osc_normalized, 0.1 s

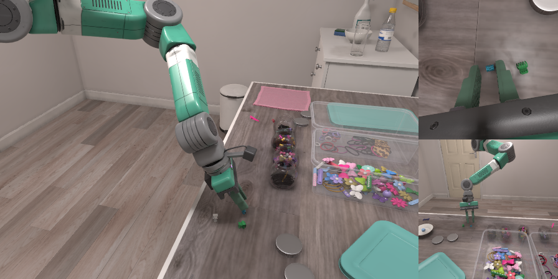R 552 12 40, 46 13 -88, 28 -96 0, 22. Camera 632 -552 559, -24 82 -52, 96 28 0

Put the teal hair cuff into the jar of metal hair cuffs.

[0.009, 0.004, -0.033, 0.000, 0.000, 0.000, 0.60]
